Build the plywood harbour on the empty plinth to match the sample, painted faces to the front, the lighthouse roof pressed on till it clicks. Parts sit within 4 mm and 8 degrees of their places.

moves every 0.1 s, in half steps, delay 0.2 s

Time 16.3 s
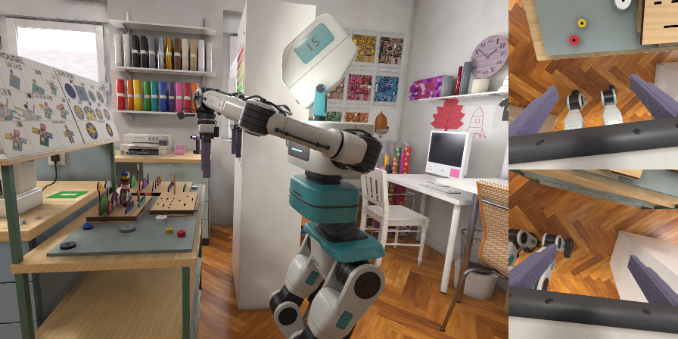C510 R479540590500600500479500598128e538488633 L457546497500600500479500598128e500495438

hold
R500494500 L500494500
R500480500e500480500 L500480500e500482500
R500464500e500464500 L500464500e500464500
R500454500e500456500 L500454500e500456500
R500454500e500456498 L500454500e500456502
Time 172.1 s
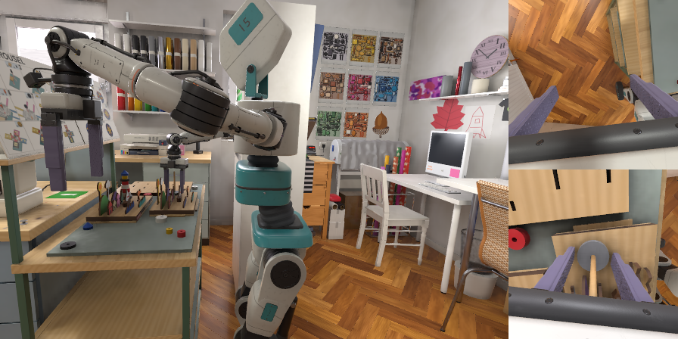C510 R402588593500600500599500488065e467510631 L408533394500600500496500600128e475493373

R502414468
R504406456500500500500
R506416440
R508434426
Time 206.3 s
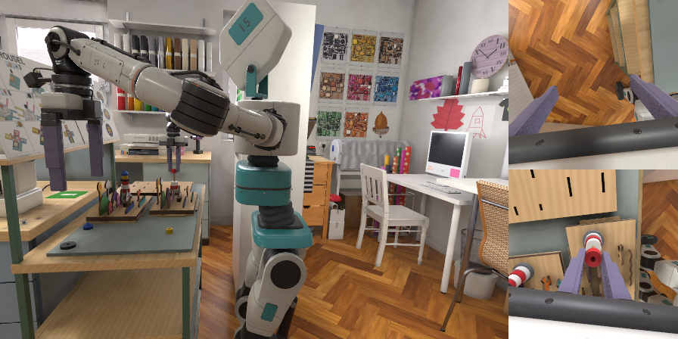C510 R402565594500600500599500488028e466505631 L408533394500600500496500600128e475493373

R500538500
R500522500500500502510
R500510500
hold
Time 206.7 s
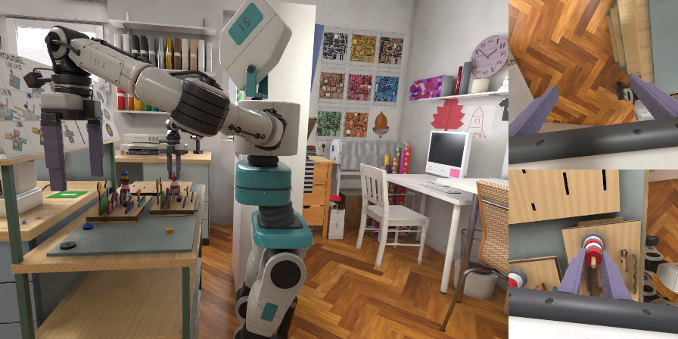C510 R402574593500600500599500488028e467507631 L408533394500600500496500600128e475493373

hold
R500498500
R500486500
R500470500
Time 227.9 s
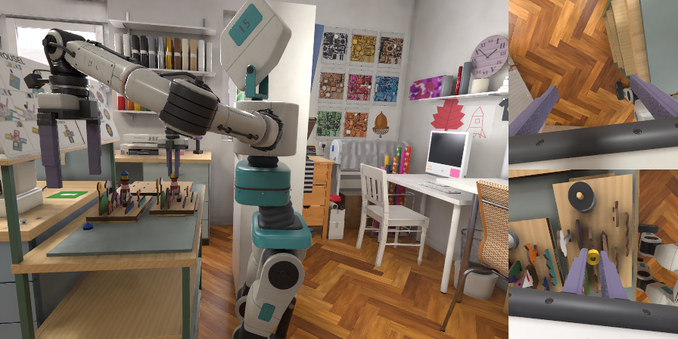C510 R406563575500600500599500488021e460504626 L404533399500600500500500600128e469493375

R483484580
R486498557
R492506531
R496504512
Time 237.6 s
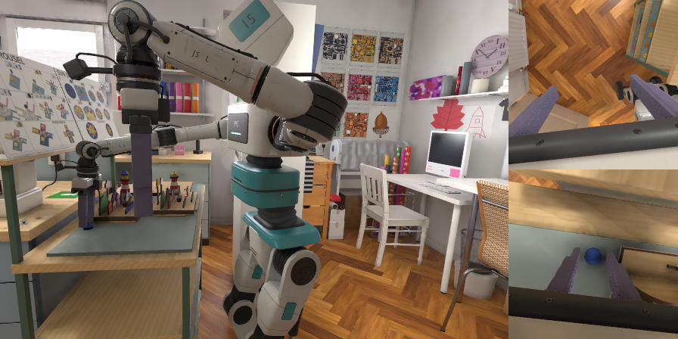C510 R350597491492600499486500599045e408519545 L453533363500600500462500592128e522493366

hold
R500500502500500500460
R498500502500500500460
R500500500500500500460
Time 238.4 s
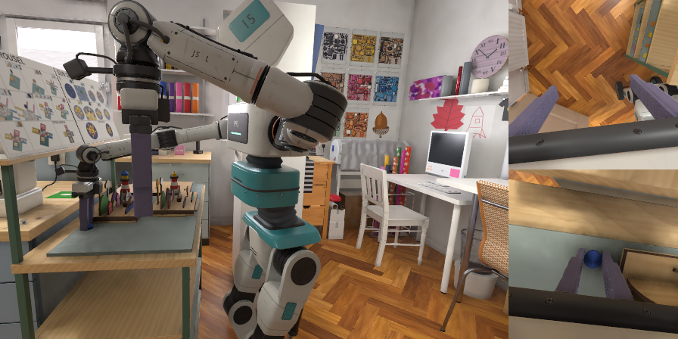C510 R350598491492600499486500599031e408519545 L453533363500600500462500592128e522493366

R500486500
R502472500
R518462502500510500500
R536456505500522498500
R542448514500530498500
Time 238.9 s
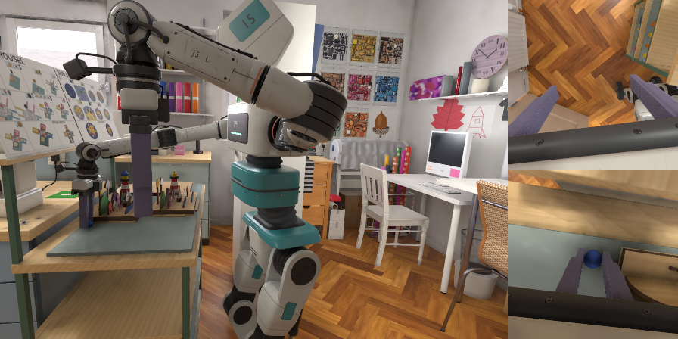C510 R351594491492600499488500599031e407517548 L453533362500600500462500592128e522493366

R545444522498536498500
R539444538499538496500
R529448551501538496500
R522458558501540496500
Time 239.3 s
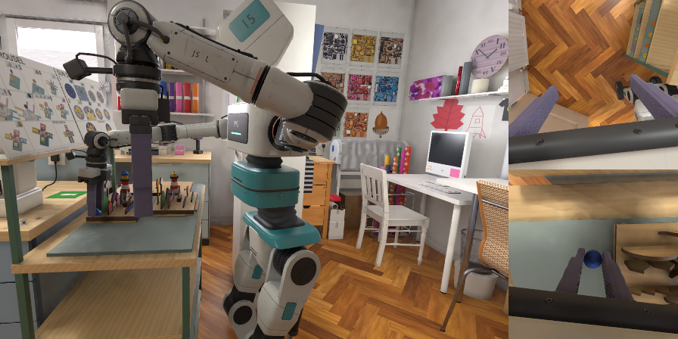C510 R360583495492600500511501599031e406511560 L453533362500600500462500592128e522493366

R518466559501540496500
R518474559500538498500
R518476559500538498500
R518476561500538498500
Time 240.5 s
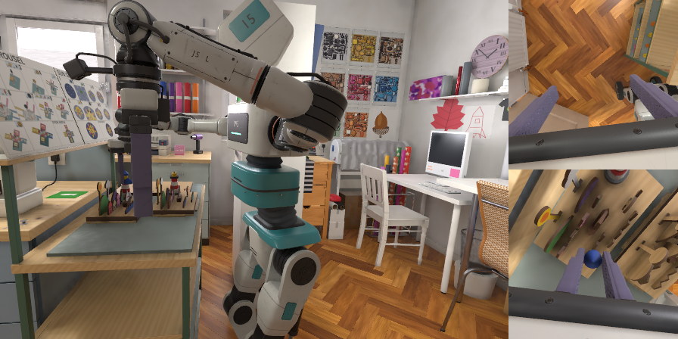C510 R373563533496600505584501554031e417505593 L453533363500600500462500592128e522493366

R519478555502534500500
R514482544502528500500
R508488529502520498500
R504494515
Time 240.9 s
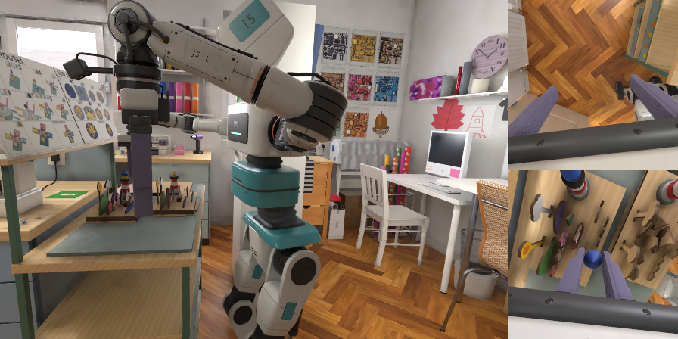C510 R377558546497600507596501529031e422504601 L453533363500600500462500592128e522493366

R501498504500502500500
hold
hold
B500500499
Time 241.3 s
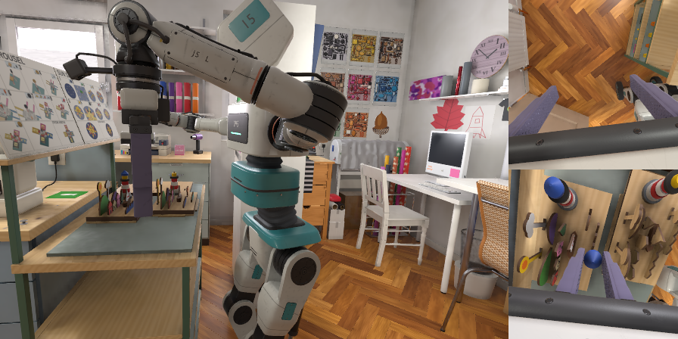C510 R377557548498600508597500523031e423503602 L453533362500600500462500592128e522493366

B500500491
B500500475
R500502502 L498500502 B500500458
R499502504 B500500446
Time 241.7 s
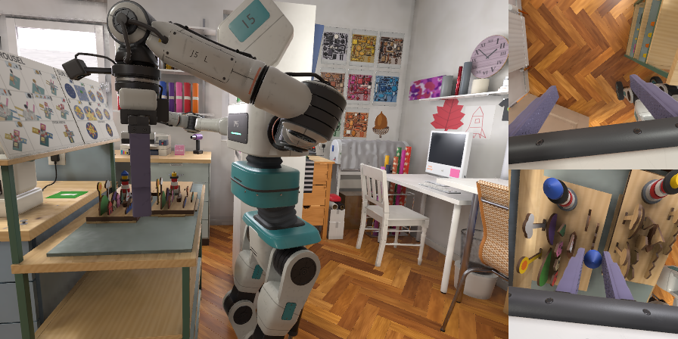C510 R378557551498600508598500521031e426503605 L450533364500600500464500593128e518493366

L498500502 B500500438
B500500435
B500500437
B500500444
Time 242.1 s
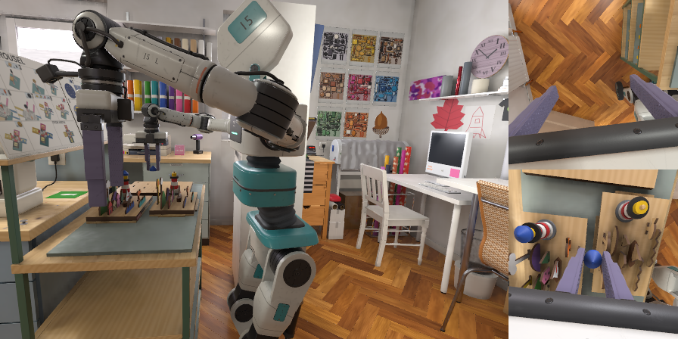C510 R389557575499600508600500504031e447503621 L427533378500600500480500598128e492493368

B500500456
B500500471
L502500498
R498500498 L503500496
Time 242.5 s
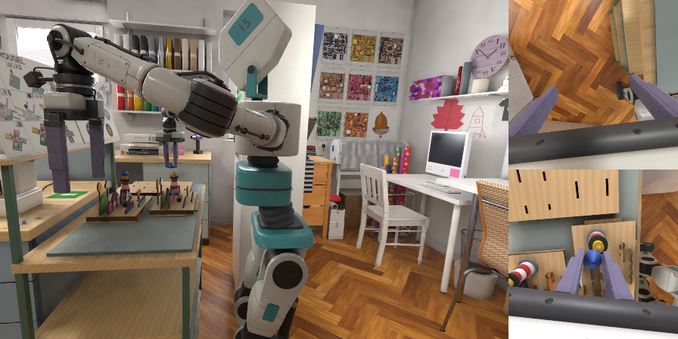C510 R401557594501600508599500489031e464503630 L408533394500600500496500600128e474493373

hold
hold
R500500500
hold
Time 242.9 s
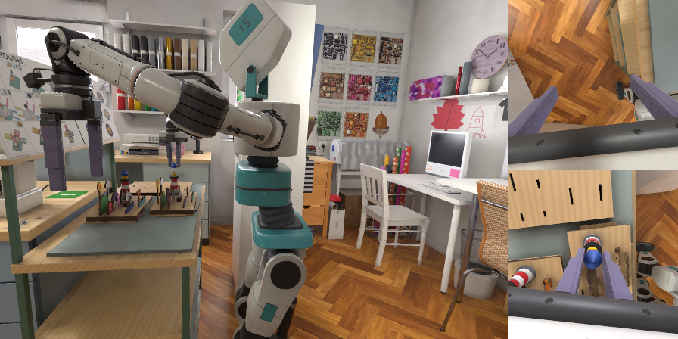C510 R402557595501600508599500488031e463503629 L408533394500600500496500600128e474493373

hold
R500512500
R500522500
R500518500
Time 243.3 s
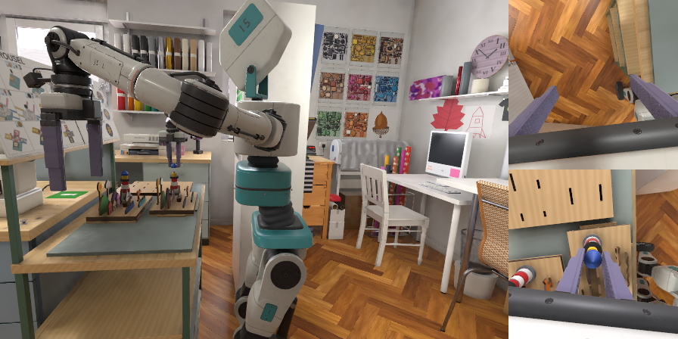C510 R402557594501600508599500488031e464504629 L408533394500600500497500600128e474493373

hold
hold
hold
R498506502
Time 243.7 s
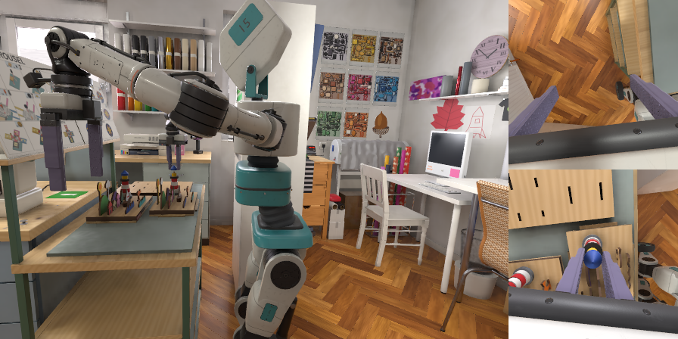C510 R402560594501600508599500488031e464504629 L408533394500600500497500600128e474493373

R498512502
R500514500
R500512500
R500508500
hold
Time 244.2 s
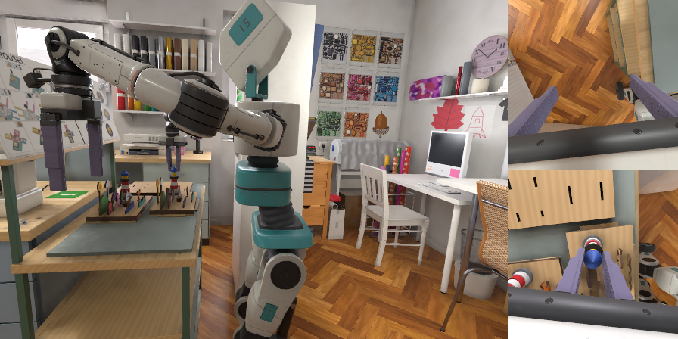C510 R402563595501600508599500488031e464505630 L408533394500600500497500600128e474493373

hold
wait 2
R500502500500500500511
hold
hold
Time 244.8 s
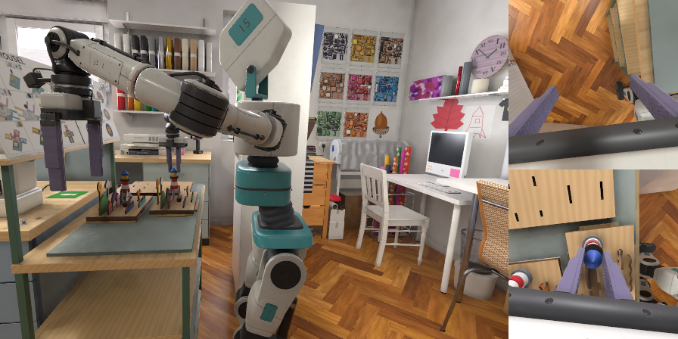C510 R402564595501600508599500488031e464505630 L408533394500600500497500600128e474493373

hold
hold
hold
R500498500
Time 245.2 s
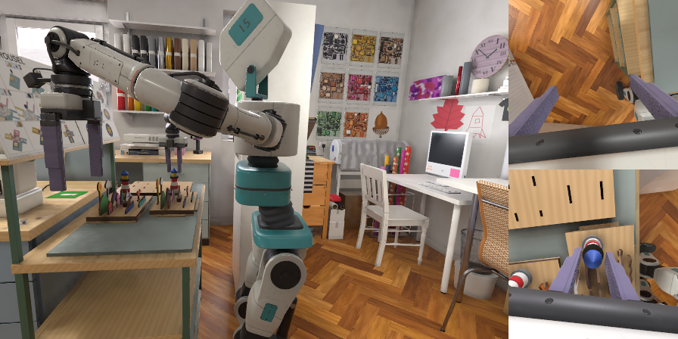C510 R402564595501600508599500488042e464505630 L408533394500600500497500600128e474493373

R500484500
R500470498
R499468494
R499476492
R499488496
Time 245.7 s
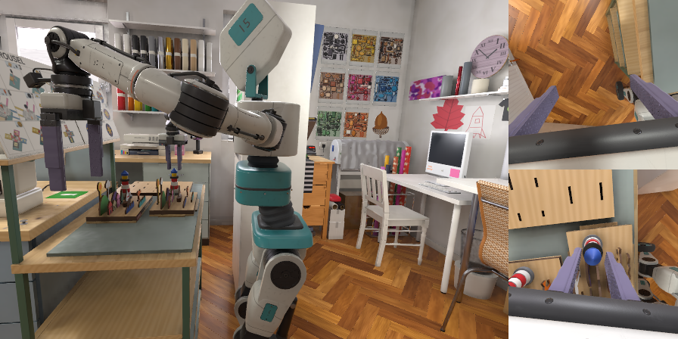C510 R402559594501600508599500488042e463504629 L408533394500600500497500600128e474493373

hold
R500500500
R500500500500500500460
R500500500500500500460
R500500500500500500460
hold
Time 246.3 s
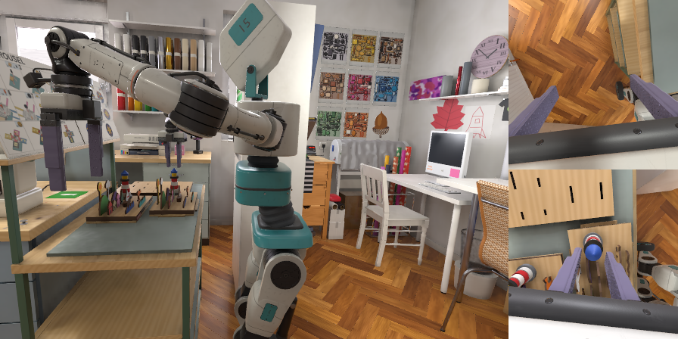C510 R402557593501600508599500488042e463504629 L408533394500600500497500600128e474493373

R500500500500500500470
hold
R500502500
R500508500
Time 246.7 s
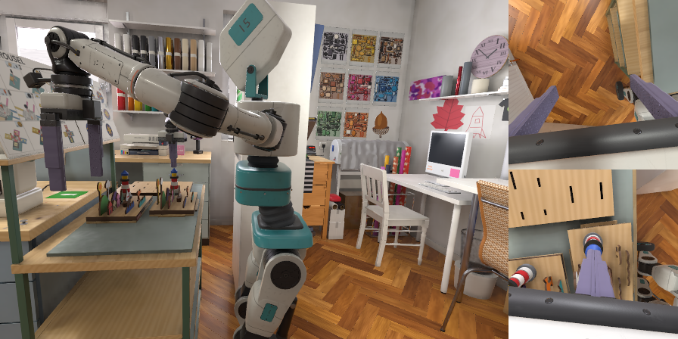C510 R402557593501600508599500488000e463504629 L408533394500600500497500600128e474493373

R500516500
R500518500
R502522500
R502524500
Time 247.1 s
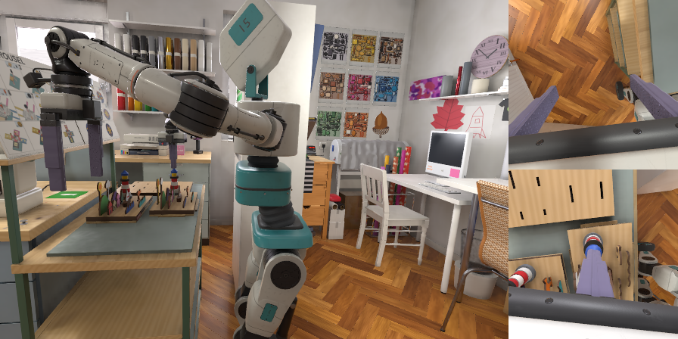C510 R402558593500600508599501488000e463504629 L408533394500600500497500600128e474493373

hold
hold
R502514502
R500506502
R500500502
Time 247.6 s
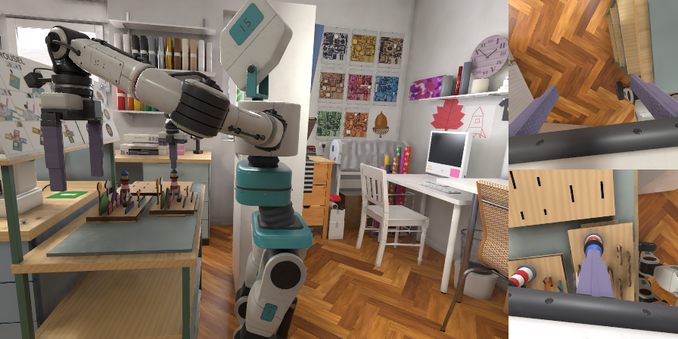C510 R402559593500600508599501488000e463504629 L408533394500600500497500600128e474493373

R500494500500500500540
R500494500500500500540
R500496500500500500540
R500498500500500500540
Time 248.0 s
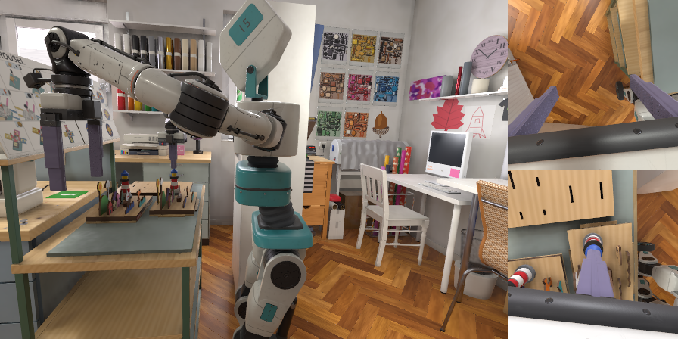C510 R402558593501600508599500488000e463504629 L408533394500600500497500600128e474493373

R500500500500500500540
R500500500500500500523
hold
hold
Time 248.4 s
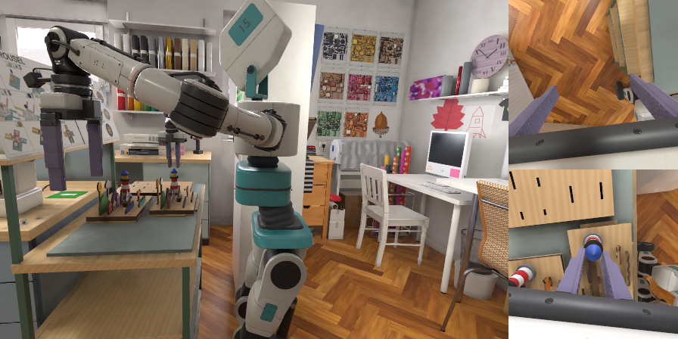C510 R402558593501600508599500488041e463504629 L408533394500600500497500600128e474493373

R500502500
R501512504
R501522508
R501528506
R500528502
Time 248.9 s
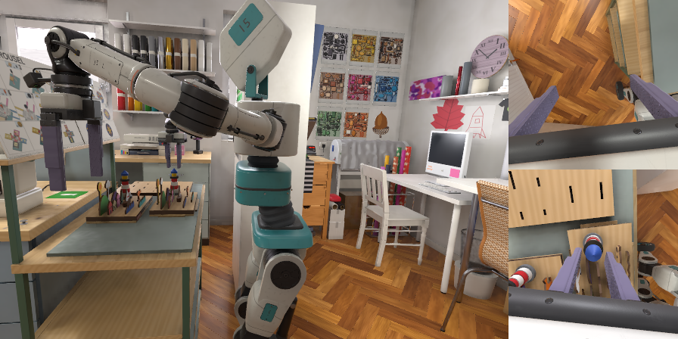C510 R402559594501600508599500488041e463505629 L408533394500600500497500600128e474493373

R500518500
hold
hold
R500500500500500500460
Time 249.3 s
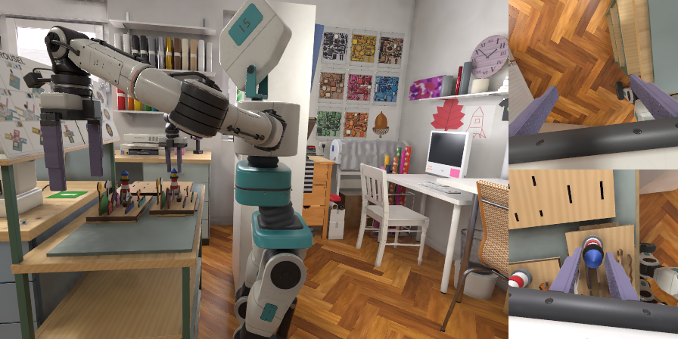C510 R402564595501600508599500488041e464506630 L408533394500600500497500600128e474493373

R500500500500500500460
R500500500500500500460
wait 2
R500500500500500500490
R500500500500500500490
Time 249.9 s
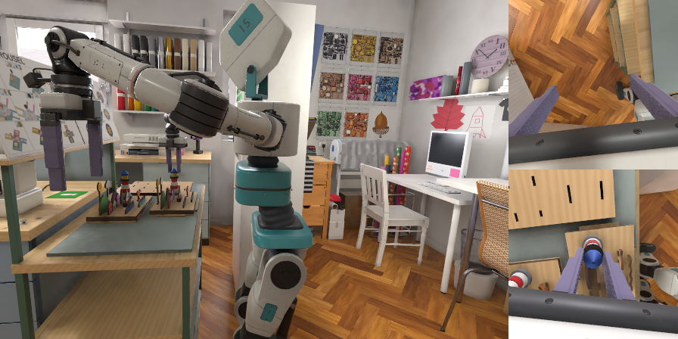C510 R402564595501600508599500488031e464506630 L408533394500600500497500600128e474493373

R500500500500500500490
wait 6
R500498500
hold
hold
hold
R498500500500500500510
hold
hold
hold
R500500500
hold
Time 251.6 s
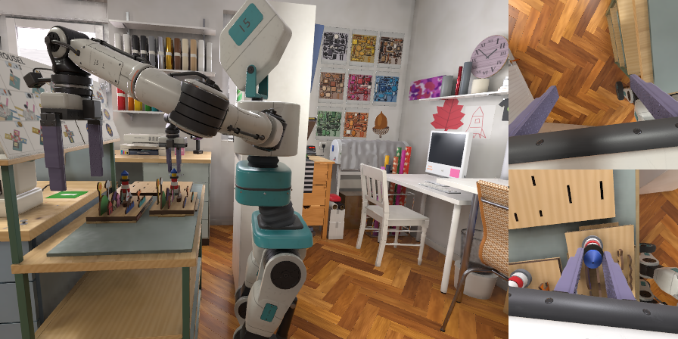C510 R402564595501600508599500488041e464506629 L408533394500600500497500600128e474493373

R502498500
R500488500
R500474500
R500460500
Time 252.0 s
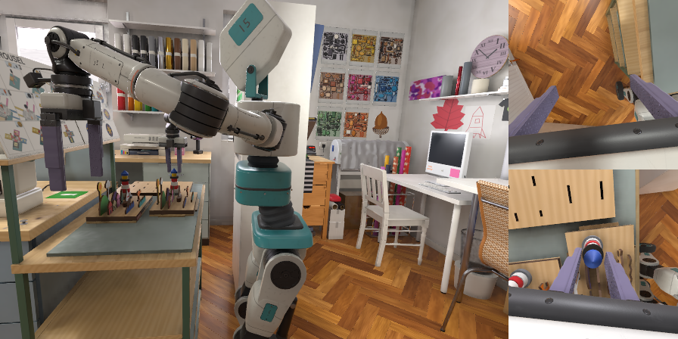C510 R402563595501600508599500488041e464506629 L408533394500600500497500600128e474493373

R496452501500500500523
R479446509496500501500
R461446519494500501500
R446458527492500501500
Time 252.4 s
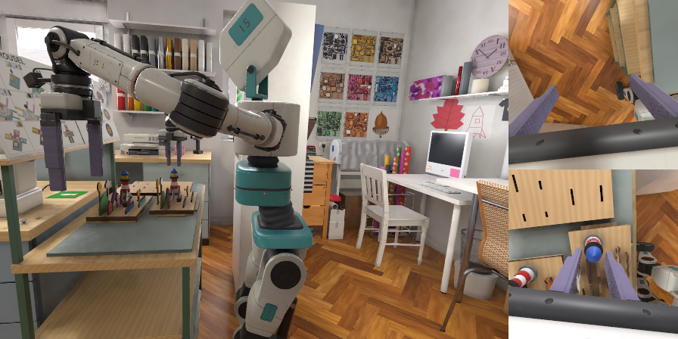C510 R400553596500600507599500488041e462503628 L408533394500600500497500600128e474493373

R442474528492500501500
R454486524494500501500
R470492516
R485496508500500502500
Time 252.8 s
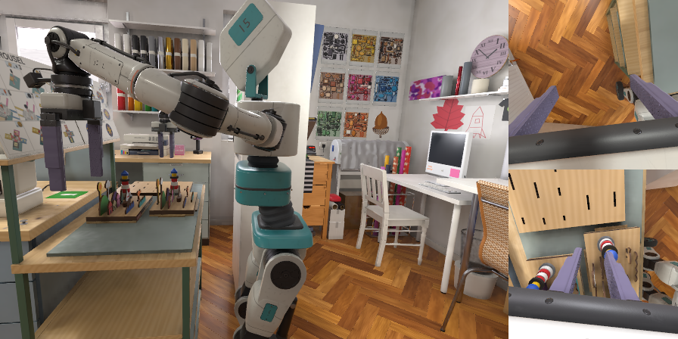C510 R389546601501600501599499488041e456501624 L408533394500600500497500600128e474493373

R494498501
hold
hold
hold
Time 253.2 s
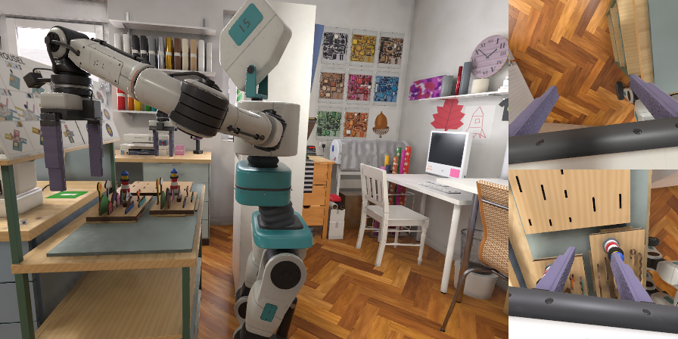C510 R387545602500600500599500488064e455500623 L408533394500600500497500600128e474493373

hold
hold
hold
hold
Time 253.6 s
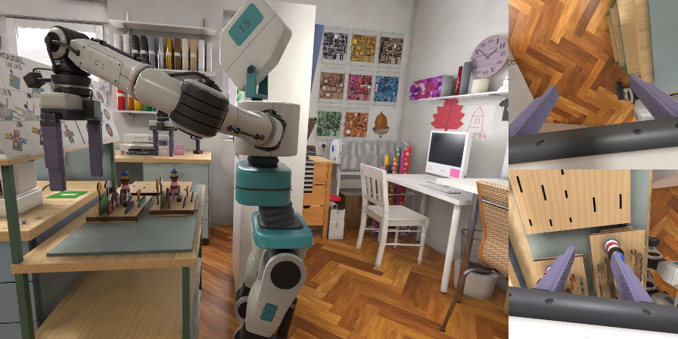C510 R387545602500600500599500488064e455500623 L408533394500600500497500600128e474493373

hold
hold
hold
hold
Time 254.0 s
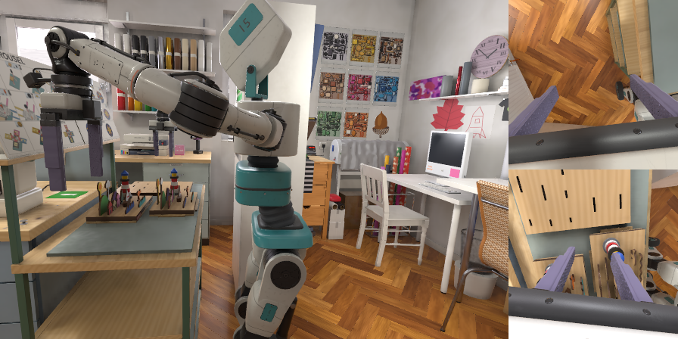C510 R387545602500600500599500488064e455500623 L408533394500600500497500600128e474493373

done
